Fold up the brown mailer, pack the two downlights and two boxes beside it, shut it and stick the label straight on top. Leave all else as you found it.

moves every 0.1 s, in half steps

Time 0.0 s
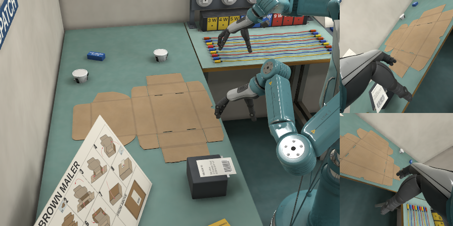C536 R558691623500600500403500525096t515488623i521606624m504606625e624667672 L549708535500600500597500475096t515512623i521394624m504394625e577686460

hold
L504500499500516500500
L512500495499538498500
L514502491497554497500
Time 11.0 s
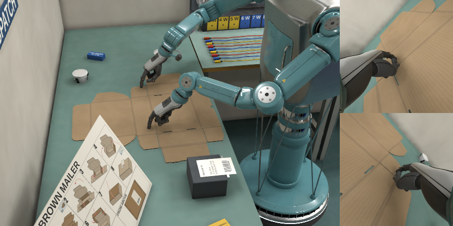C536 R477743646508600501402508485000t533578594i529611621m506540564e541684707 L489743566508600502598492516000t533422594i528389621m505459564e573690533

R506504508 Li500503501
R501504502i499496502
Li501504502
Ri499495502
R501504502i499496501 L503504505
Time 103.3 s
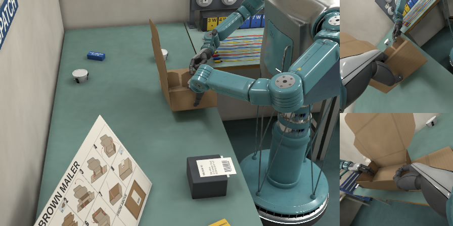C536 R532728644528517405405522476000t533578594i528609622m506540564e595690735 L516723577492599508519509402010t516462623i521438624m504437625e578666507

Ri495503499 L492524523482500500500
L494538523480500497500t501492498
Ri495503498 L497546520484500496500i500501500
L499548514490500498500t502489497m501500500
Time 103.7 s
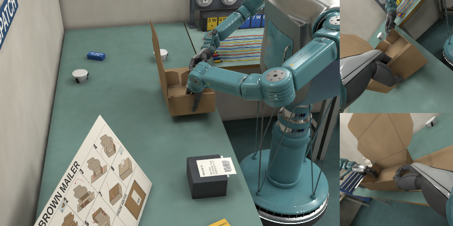C536 R531728644527517405405522477000t533578594i529610621m506540564e595690735 L515730579494600494520496402013t515467625i521440624m504439624e573665512

L500548508t503488496
Ri494503499 L501542506496500499500
L501534506494500499500t503487496
L501524506494500499500
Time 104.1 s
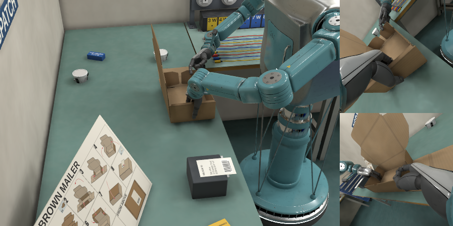C536 R531728645527518405405521477000t533578594i529611621m506540564e595690735 L515738579495599490520491402013t515467624i521440624m505438624e572668515

Ri493502499 L501518506494502499500
L500514508494502499500t503487496i500499500
Ri493501499 L500508508496500499500m499500500
hold
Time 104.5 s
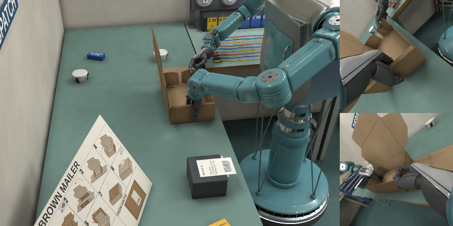C536 R531728645526518405405521477000t533578594i529610621m506540564e596690735 L515740578495599487520488403013t516467624i521439624m504438624e571669516

Ri493502500 Li500501500
hold
L500504508
L501504506t503487496
Ri493502499 L502504500504502501500
L501502496506502501500
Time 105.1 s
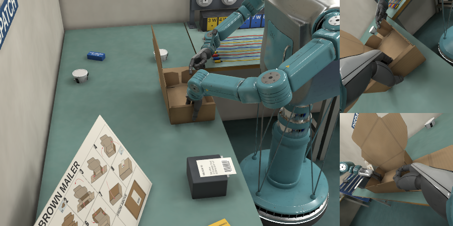C536 R531728645526518405405521478000t533578594i529611621m506540564e596690735 L516740578495599488519489402011t516464624i521439624m504438625e571669516

Ri493501499 L501502494508502500500t503487496
L501502494506500499500t503489497
Ri493500499 Lt502491497i500502499m501502499
R500502502 Lt502493498i500503499
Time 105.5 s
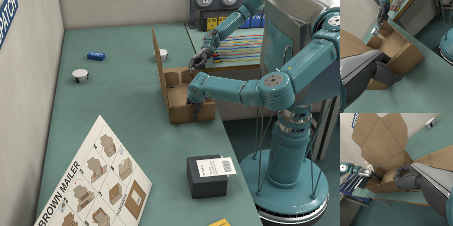C536 R531728645526518405405521478000t533578594i529609621m506540564e596690735 L516740577494599491519493402006t516460623i521439624m505438624e573670514

R500488502 Lm500503499
R506470485504498493500i494502500 Lm500502500
R513454454508496494500i496501500
R515456444509496496500i503500501
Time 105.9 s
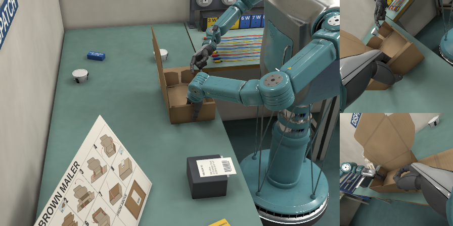C536 R533721639529520406406525477000t533578594i522611621m506540564e589683739 L516740577495599491519493402006t517460623i521439624m505438625e573670514

R512476458508496500500i506499501 Lm500503499
R507492469i506499500
R504496474504498499500 Li499504499
R507496473504498499500
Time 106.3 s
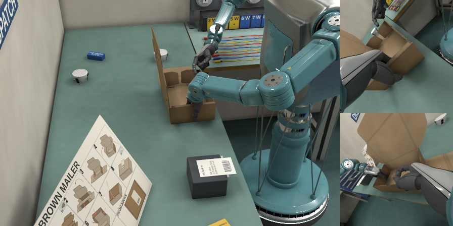C536 R535719632530524408407526476000t533578594i528610621m506540564e577676740 L516740577495599491519493402006t517459623i520439624m505438625e573670514

R507496473504498499500
R507496473 L500500500
R506496477504498501500
R507498469506496499500e440474477
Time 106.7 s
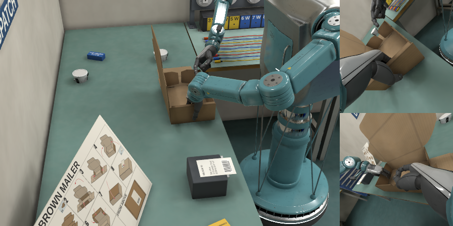C536 R536718626531527409407527476000t533578594i528610621m506540564e565670738 L516740577495599491519493402006t517460623i520439624m505438625e573670514

R508496459506496499500e432476467
R510496449508496500500e431482461
R513496447510496500500e436488456
R516494434513494499500e423484436
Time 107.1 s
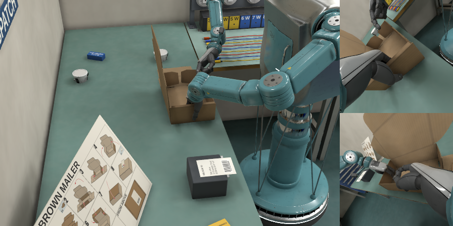C536 R538717615534532411408529475000t533578594i528610621m506540564e551667730 L516740577495599491519493402006t517460623i520439624m505438625e573670514

R519490412515492499500e398470402
R520490400516492500500e391456373 Lt501493498
R522490400517492498500e396426341
R519500410516492500500e415404321
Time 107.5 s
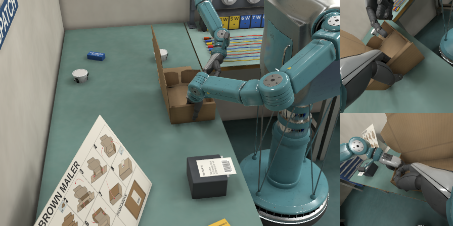C536 R543716595540541418410533473000t533578594i528610621m506540564e529657705 L516740577495599491519492402006t516459623i520439624m505438625e573670514

R515516421516494502500e446408323
R510526443512496501500e478442359
R505524472e495480427
R503520495
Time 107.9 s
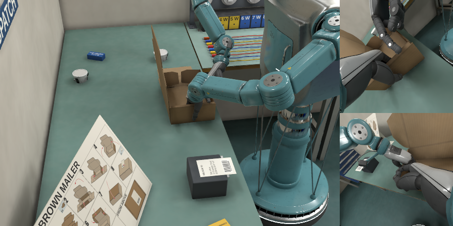C536 R544721585541547422410534473000t533578594i528610621m506540564e522644677 L516740577495599491519493402006t516459623i520439624m505438625e573670514

R503518503
R503518505
R502518507
R502516507
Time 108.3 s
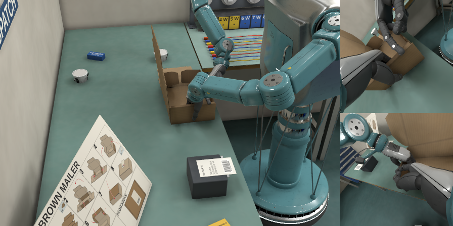C536 R545724586541547421410533473000t533578594i533609621m506540564e522648677 L516740577495599491519493402006t516459623i520439624m505438625e573670514

R503514505i497500501
Ri495500501
R501508502i493500501
Ri492500500
Ri491501500
Ri491501500
Ri490500500
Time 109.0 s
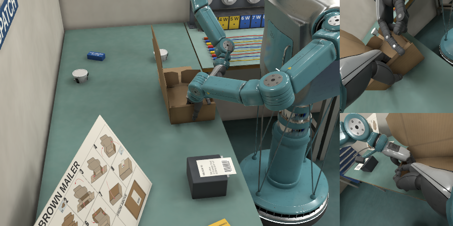C536 R545724586540547421409531472000t533578594i533609621m506540564e522649677 L516740577495599491519493402006t516459623i520439624m505438625e573670514

Ri490500500
Ri492500500 L500502500
Ri491500500
hold
Ri490500500
Ri490500501
R503508505504500493500i489500501 L500502500
R503496503
R503484503i488500500
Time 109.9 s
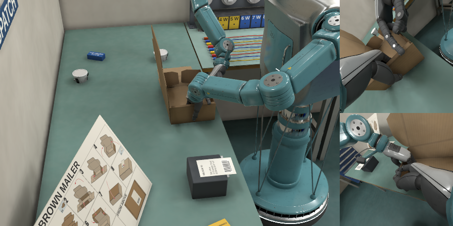C536 R545723586541547422409532472000t533578594i529611622m506540564e522648677 L516740577495599492519493402006t516459623i520439624m505438625e573670514

R502486507i490499500
R499494512
R499506514i494500500
R502516511i495500499
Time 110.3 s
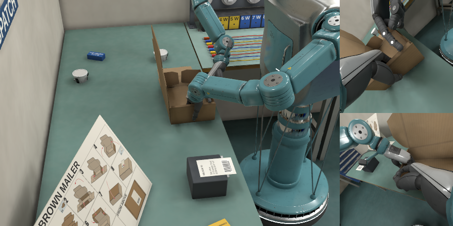C536 R545721587542546422410533472000t533578594i524609622m506540564e522645679 L516740577495599492519493402006t516459623i520439624m505438625e573670514

R504522511i495501499
R504526511i496501499
R504528511i495501499
R504530511
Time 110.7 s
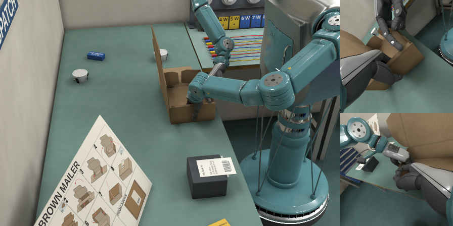C536 R545723588541546421409531471000t533578594i532609621m506540564e522649680 L516740577495599491519493402006t516459623i520439624m505438625e573670514

Ri491502500
R502520507i490500501
Ri488501500
Ri487501500
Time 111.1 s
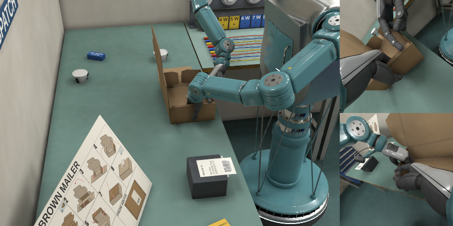C536 R545724588540546421409530471000t533578594i535609621m506540564e522650680 L516740577495599491519493402006t516459623i520439624m505438625e573670514

Ri486502500
Ri485502500
Ri484502500
R501504504i483501500
R500492500
R499482498i484501499
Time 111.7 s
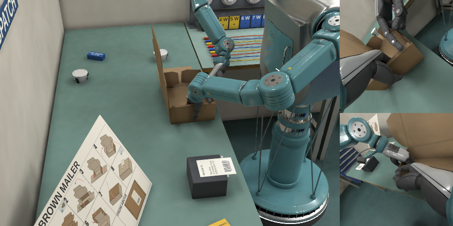C536 R545723588541546421409531471000t533578594i530610622m506540564e522648680 L516740577495600492519493402006t516459623i520439624m505438625e573670514

R495476503i485500499
R485468529499506494500i488500499
R471462561491508496500i496501499
R452472579484508498500i510500500
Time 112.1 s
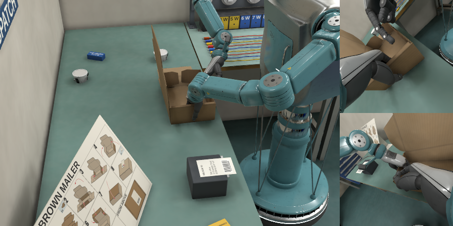C536 R542716594539544419409533473000t533578594i515610621m506540564e523643689 L516740577495599492519493402006t516459623i520439624m505438625e573670514

R440494588484508500500i513500501
R435508591484508500500
R435508591484506500500i504500500e583560635
R446508578487506501500e578552603
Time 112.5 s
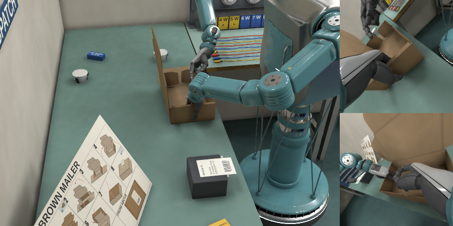C536 R529715612535533412408529474000t533578594i528610621m506540564e536652719 L516740577495599492519493402006t516459623i520439624m505438625e573670514

R456508562492506500500i501500500e560536566
R465506545492504500500e550532547
R467506545491504502500e541526535
R461506552491506502500e524500522
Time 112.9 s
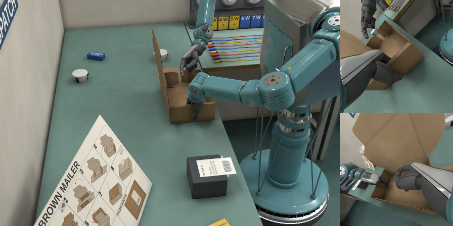C536 R520716624532528409407527476000t533578594i529610621m506540564e548659730 L516740577495599492519493402006t516459623i520439624m505438625e573670514

R457506560490506500500
R456508564488504499500
R464528563487504501500e505506503 Lt501493497
R476550558487506501500e503528497 L500502500
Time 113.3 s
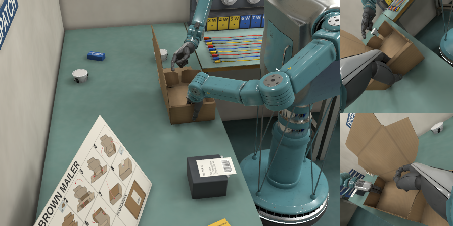C536 R511719637528521406406524477000t533578594i529610621m506540564e549657732 L516740577495599492519493402006t516459623i520439624m505438625e573670514

R493550537492504500500e499528494
R505532514
R510520502
R510518500
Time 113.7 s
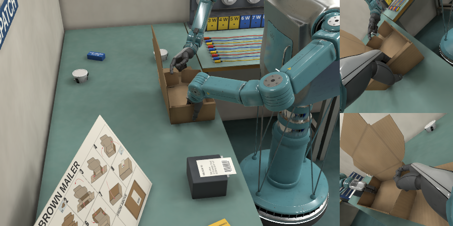C536 R511726642526517405405523478000t533578594i530610621m506540564e549661731 L516740577495599492519493402006t516459623i520439624m505438625e573670514

R512520501500500498500
R514520501i497500500
R514520501 L501504502496500499500e495490503
Ri496500500 L501506502492500498500
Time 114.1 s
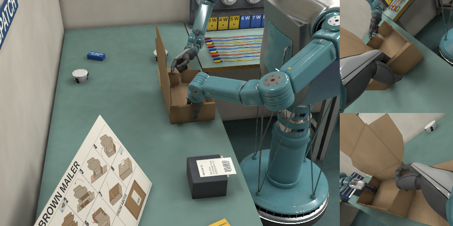C536 R512728643526517405405521478000t533578594i531610621m505541564e549662731 L516740577495599491519492402006t516459623i520439624m505438625e573669514

Ri496500500 L503506503488500497500
Ri495500500 L503508503488500497500
L503508503492500498500
hold
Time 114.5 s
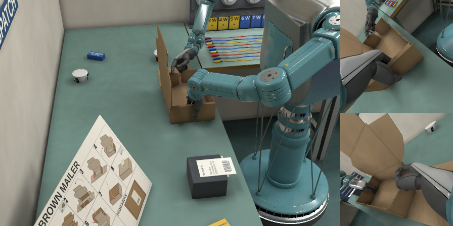C536 R512728643526518405405520478000t533578594i530609621m505541565e549662731 L516740577496599484519485403006t515460623i520439624m505439625e570667516

Ri496501500
Rm501499498
Lt502489496i500505499m500504499
L502508500498500500500t504478490i500512496m500508497
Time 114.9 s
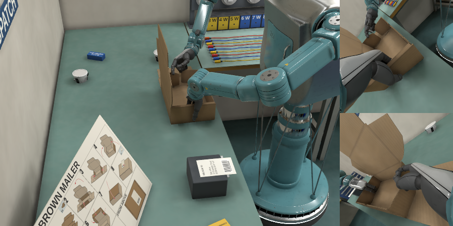C536 R512728643526518405405520478000t533578594i529609622m505541564e549662731 L516740577496599484519485403005t515460623i520440624m505439625e570667516

Ri496502499 L502508500496500499500t506467481i500521491m500512494
L502508500495500497500t506465480i500521491
L500510500495500497500m501512495
L500510500494500499500
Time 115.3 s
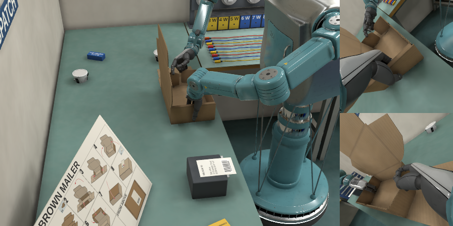C536 R512728643526518405405520478000t533578594i529609622m505541564e549662731 L516741577496598481519482403003t515459623i520441624m505440624e570667517

L500512498494500499500
Ri496502499 L500512498t506465479m500511496
hold
hold
L498502500500500500500
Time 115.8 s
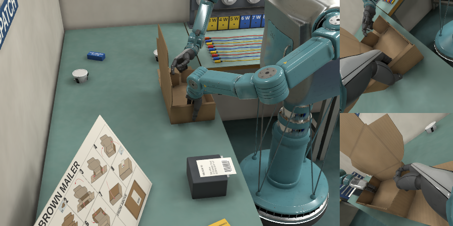C536 R512728643526518405405520478000t533578594i529609621m505541564e549662731 L516741577497598479519480404003t516459623i520441624m506440624e569667518

Rm501498498
Ri496502500
hold
Ri496503499 L500500500500500500500
hold
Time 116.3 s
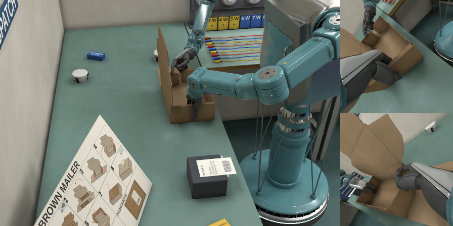C536 R512728643526518405405520478000t533578594i529609622m506540564e549662731 L516740577496598480519481404004t516459623i520441624m506440625e569667517

hold
R513518499
Lt505473485i499516493m499508496
Rm500500499 Lt501490496i500506498m500503499
Lt500501500i501500500m501500500
Lt500501500i501499500m501499500
L498502500t500501500i500498500m500498500
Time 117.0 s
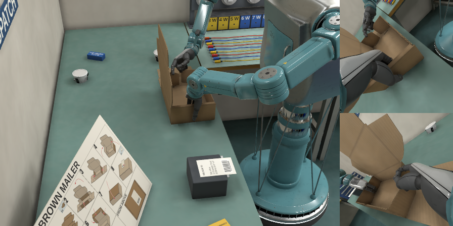C536 R512728643526518405405520478000t533578594i529610621m505540564e549662731 L516740577496598480519481404008t516462623i521439624m506439625e569667517

hold
hold
L500506500
Ri496503499 L500510498502500500500t500499499
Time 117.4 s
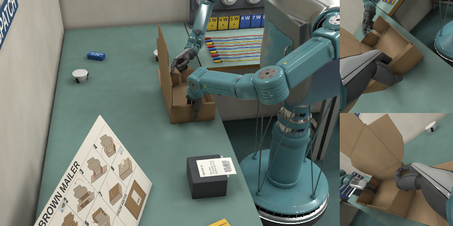C536 R512728643526518405405520478000t533578594i529610621m505540564e549662731 L516741577496598480519481404010t516462623i521438624m506437625e569667517

L500508498506500499500
L500502498508500500500
L500500498508500502500t500504501i500497501m498499500
Rm501499499 L500498500506500501500t500499500i500501500m499501500
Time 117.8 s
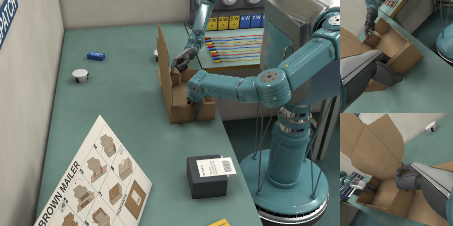C536 R512728643526518405405520478000t533578594i529610621m505540564e549662731 L516741577496599485519486403012t516464623i521436625m505436625e571669516

L500498500504500501500t501492498i500506499m499504499
Ri496502499 L498500500t501486495i500510497m500506498
Lt501490496i500507497m500504498
Lt500494498i500504499m500503499
Lt500497500i500502500m500501500
L500500502502500500500t500499500i500501500
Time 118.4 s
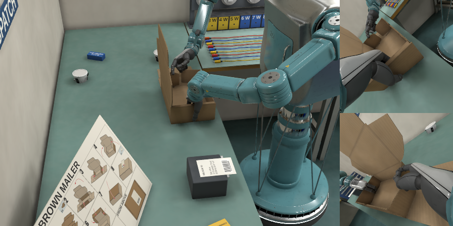C536 R512728643526518405405520478000t533578594i529610621m506540564e549662731 L516741577495599487519488403006t516461623i521440624m504439625e571669516

L500500502504500501500t500500499i500500499m500499500
L500500500506500501500t500500499i500499500m500498500
L498500500t500501499i500498500m500497500
Rm500498499 L498500500504500501500t500501500i500497500m500497500
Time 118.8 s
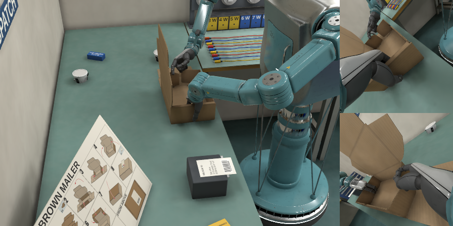C536 R512728643526518405405520478000t533578594i529610621m506540564e549662731 L516741577495599490519491402011t516463622i521438624m504437625e572670515

L498498501504500501500t500502500i500497500
hold
L500500500
Rm500500498
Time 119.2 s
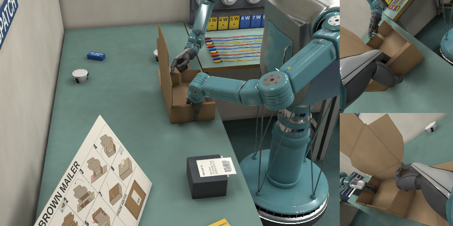C536 R512728643526518405405520478000t533578594i529610621m505539564e549662731 L516741578494599491519493402016t516465622i521434625m504434625e573670514

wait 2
Rm501499499 Li500501500
Lm500501499
hold
L500502498i499502499
Ri497503499
hold
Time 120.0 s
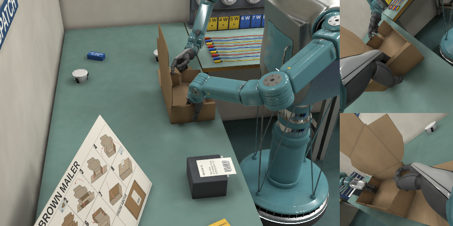C536 R512728643526518405405520478000t533578594i529610621m505540564e549662731 L516741578494599491519493402015t516465622i520435624m504434624e573670514

L498500500
L488498497502500499500t500501502i501496501m500503501
L473492493504500501500
L469492493504500501500m500498500
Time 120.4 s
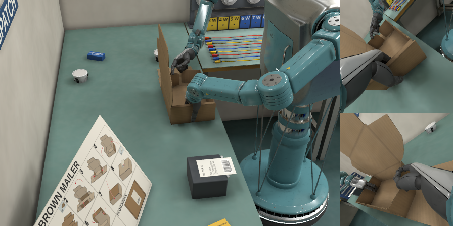C536 R512728643526518405405520478000t533578594i529610621m505540564e549662731 L513740577494600493519494402017t515466624i521432625m504435626e572670515

L477494492t500497501i500498501m500498500
L489498495t500496500
L494500499t500495500
Lt500495500
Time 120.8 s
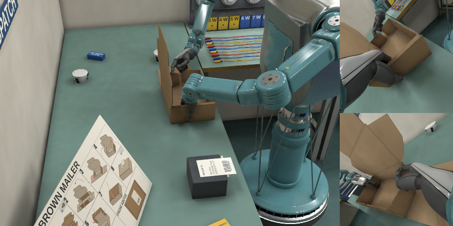C536 R512728643526518405405520478000t533578594i529610621m505540564e549662731 L510739576494600494519495402016t516462625i521430626m504432626e571671517

Rm501500500 Lt500496500
Lt500497498i500505499m500503499
Lt501490495i500509498m500505498
Lt501483492i500513496m500508497
